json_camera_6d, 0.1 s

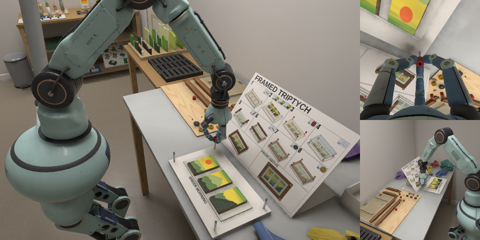R 134 67 934, 0 80 59, -38 -55 74, 12, tips 0 -14 146, 13 7 146, -12 7 146. Base. Camera 1478, -1 -81 -59
{"arm": {"position": [0.134, 0.067, 0.934], "rotation": [-0.923, 0.228, -0.310, -0.385, -0.548, 0.743], "gripper": 0.012, "thumb": [0.000, -0.014, 0.146], "index": [0.013, 0.007, 0.146], "middle": [-0.012, 0.007, 0.146]}, "base": [0.000, 0.000, 0.000]}

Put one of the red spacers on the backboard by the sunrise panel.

{"arm": {"position": [0.134, 0.070, 0.937], "rotation": [-0.923, 0.229, -0.310, -0.385, -0.548, 0.743], "gripper": 0.000, "thumb": [0.000, -0.006, 0.142], "index": [0.002, 0.000, 0.140], "middle": [-0.002, 0.001, 0.141]}, "base": [0.000, 0.000, 0.000]}
